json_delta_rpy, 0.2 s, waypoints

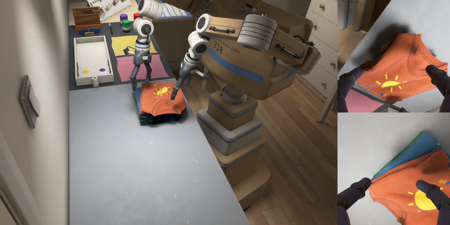R 460 -136 904, 15 13 -98, -90 -40 -19, 73, tips 0 -45 146, 0 44 146. L 339 -20 899, 10 -23 -97, 91 42 0, 104, tips 0 61 146, 0 -60 147. Base. Camera 946 727 1584, -45 -61 -65, -82 57 4

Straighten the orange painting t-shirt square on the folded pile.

{"right": {"position": {"x": -14.7, "y": -5.1, "z": -1.0}, "rotation": {"roll": -1.5, "pitch": 1.7, "yaw": -7.6}, "thumb": {"thumb_x": 0.0, "thumb_y": 0.3, "thumb_z": 0.0}, "index": {"index_x": 0.0, "index_y": 0.4, "index_z": 0.0}}, "left": {"position": {"x": 11.9, "y": -0.7, "z": -0.4}, "rotation": {"roll": -0.3, "pitch": -0.6, "yaw": -7.5}, "grip": 0.83, "thumb": {"thumb_x": 0.0, "thumb_y": 0.2, "thumb_z": 0.0}, "index": {"index_x": 0.0, "index_y": -0.4, "index_z": -0.1}}}
